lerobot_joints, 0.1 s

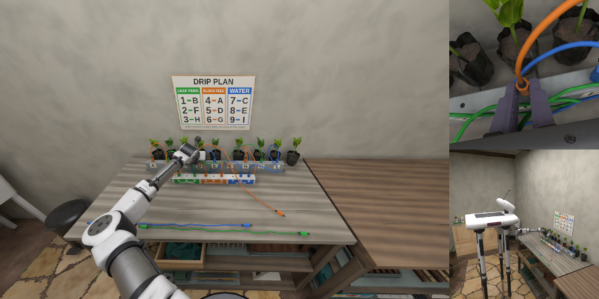R joints -60 79 86 87 -57 -53 -32, 945 152 902, 71 -2 -70, -2 -100 1, 15. Torso joints 626. Base. Head 0 34. Camera 258 0 1435, 83 0 -56, 0 -100 0
{"j1.pos": -59.6, "j2.pos": 79.4, "j3.pos": 85.6, "j4.pos": 87.0, "j5.pos": -57.5, "j6.pos": -53.3, "j7.pos": -32.3, "grip.pos": 13, "t1.pos": 625.6, "forward.pos": 0.0, "left.pos": 0.0, "turn_left.pos": 0.0, "pan.pos": 0.1, "tilt.pos": 34.4}

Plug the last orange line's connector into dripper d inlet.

{"j1.pos": -59.5, "j2.pos": 78.6, "j3.pos": 85.9, "j4.pos": 86.6, "j5.pos": -56.8, "j6.pos": -52.9, "j7.pos": -32.2, "grip.pos": 0, "t1.pos": 625.5, "forward.pos": 0.1, "left.pos": -0.2, "turn_left.pos": 0.0, "pan.pos": 0.2, "tilt.pos": 34.5}
